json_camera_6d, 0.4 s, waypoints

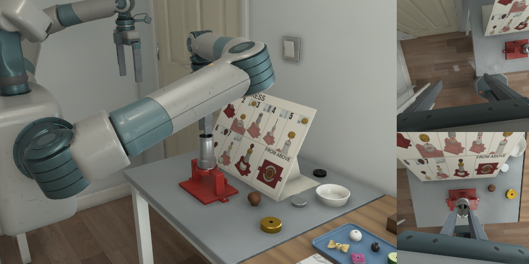R 22 -12 1291, 5 94 35, 35 31 -88, 32. L -250 -209 1549, 4 94 34, 54 27 -80, 128. Base. Camera 651, -4 -94 -35
{"right": {"position": [0.022, -0.012, 1.291], "rotation": [0.936, -0.162, 0.313, 0.349, 0.309, -0.885], "gripper": 0.032}, "left": {"position": [-0.250, -0.209, 1.549], "rotation": [0.838, -0.221, 0.499, 0.544, 0.267, -0.795], "gripper": 0.128}, "base": [0.000, 0.000, 0.000]}

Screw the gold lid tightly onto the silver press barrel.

{"right": {"position": [0.021, -0.029, 1.285], "rotation": [0.936, -0.162, 0.311, 0.348, 0.311, -0.884], "gripper": 0.032}, "left": {"position": [-0.250, -0.209, 1.549], "rotation": [0.838, -0.220, 0.499, 0.544, 0.267, -0.795], "gripper": 0.128}, "base": [0.000, 0.000, 0.000]}
